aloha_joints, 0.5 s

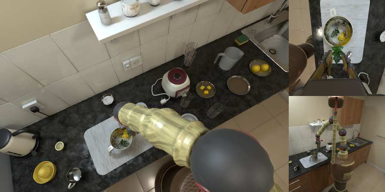R joints -35 10 28 103 -1 39 -71, 441 290 221, 0 -1 -100, 95 30 0, 34. Torso joints 404. Base. Camera 226 237 1062, 42 -5 -90, -23 -97 -5
[-0.619, 0.167, 0.496, 1.800, -0.014, 0.682, -1.244, 0.26, 0.404, 0.000, 0.000, 0.000]

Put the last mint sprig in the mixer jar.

[-0.754, 0.260, 0.483, 1.700, 0.000, 0.699, -1.128, 0.26, 0.404, 0.000, 0.000, 0.000]
